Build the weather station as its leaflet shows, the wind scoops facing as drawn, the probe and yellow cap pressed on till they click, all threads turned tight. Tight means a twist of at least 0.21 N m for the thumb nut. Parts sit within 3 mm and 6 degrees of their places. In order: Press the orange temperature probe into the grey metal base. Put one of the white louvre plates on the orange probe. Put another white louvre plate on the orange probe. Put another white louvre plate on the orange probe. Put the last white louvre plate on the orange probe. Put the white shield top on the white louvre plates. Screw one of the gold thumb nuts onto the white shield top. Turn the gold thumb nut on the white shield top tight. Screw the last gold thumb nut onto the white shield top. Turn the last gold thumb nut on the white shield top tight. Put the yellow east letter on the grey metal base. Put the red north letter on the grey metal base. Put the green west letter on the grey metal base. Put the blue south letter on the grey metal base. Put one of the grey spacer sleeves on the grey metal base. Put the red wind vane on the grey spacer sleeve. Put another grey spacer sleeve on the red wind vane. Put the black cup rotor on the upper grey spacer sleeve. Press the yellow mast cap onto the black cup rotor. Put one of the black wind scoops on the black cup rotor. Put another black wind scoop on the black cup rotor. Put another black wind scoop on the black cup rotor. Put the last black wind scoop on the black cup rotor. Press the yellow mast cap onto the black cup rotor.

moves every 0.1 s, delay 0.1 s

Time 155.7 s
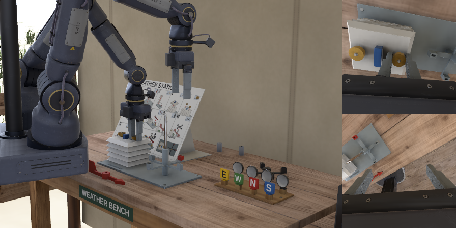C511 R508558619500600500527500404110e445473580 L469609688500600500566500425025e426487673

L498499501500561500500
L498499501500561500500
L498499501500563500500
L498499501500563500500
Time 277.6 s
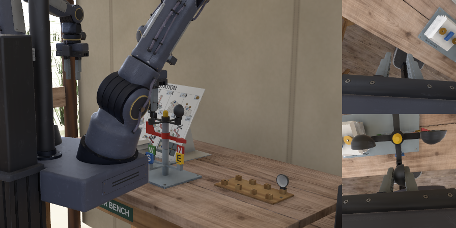C511 R485574649501600500567500426020e514481585 L411557711500600500594500465030e372471648

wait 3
R500500499
hold
hold
L506500496503506498500
L513502492507514495500
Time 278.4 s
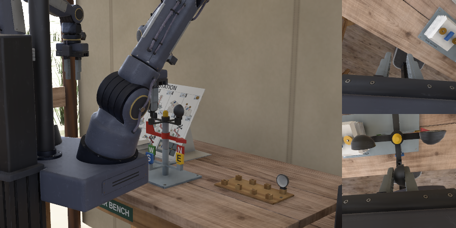C511 R485574649501600500567500426020e514481585 L411557711500600500594500465030e372471648

L524503485512525491500
L534504480516535487500
L541504476516541484500
L542504475515541482500
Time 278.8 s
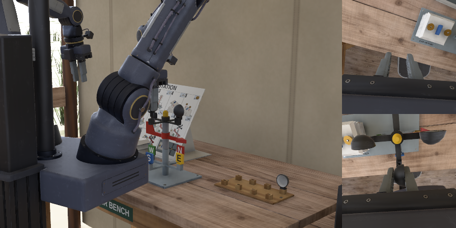C511 R485574649500600500567500426020e514481585 L420559706514598513577498436030e365472643

L540504475512538481500
L536503476508534482500
L532503477505531483500
L530503477503530483500
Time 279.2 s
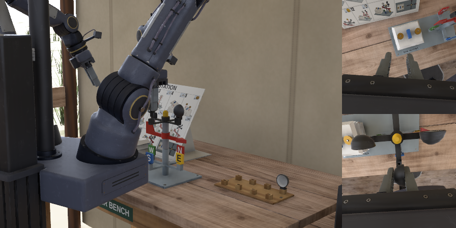C511 R485574649501600500567500426020e514481585 L436561696545588513532498405030e360472640

L528501477501529483500
L529501475499531482500
L534501470497536480500
L538501466494541477500
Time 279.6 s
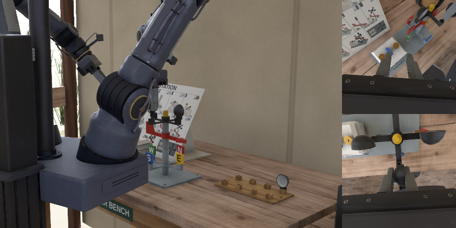C511 R485574649501600500567500426020e514481585 L449562687566575491489497401030e368471646

L537501465491542477500
L530500468490538480500
L521500475492529485500
L512499484495517491500
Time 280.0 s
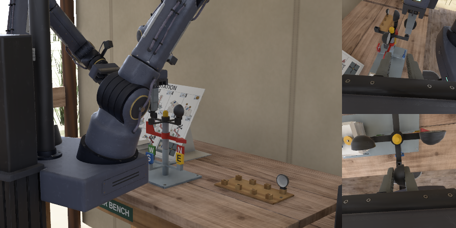C511 R485574649501600500567500426020e514481585 L463563673566550444437498423030e388477665

L504499492498507496500
L500499497499502499500
hold
L500500500
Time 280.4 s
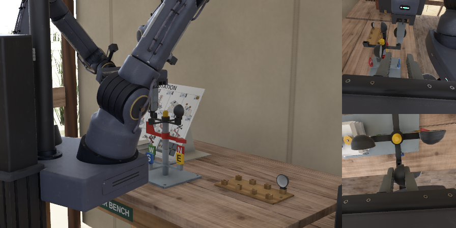C511 R485574649501600500567500426020e514481585 L467563669560542432425500434030e394481670

R500500499
R500501500
R500503500
R499504500
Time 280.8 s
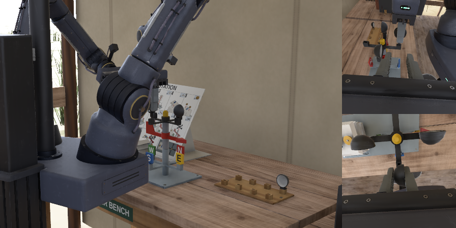C511 R485574649501600500567500426020e514481585 L467563670560542432425500433030e394481671

R499504499
R499504499
R499504499
hold
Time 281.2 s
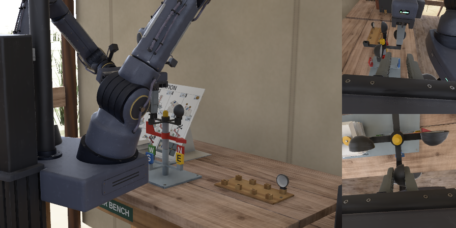C511 R485576649500600500567500426020e515481586 L467563670560542432425500433030e394481671

hold
hold
R500502498500501500500
R501505498
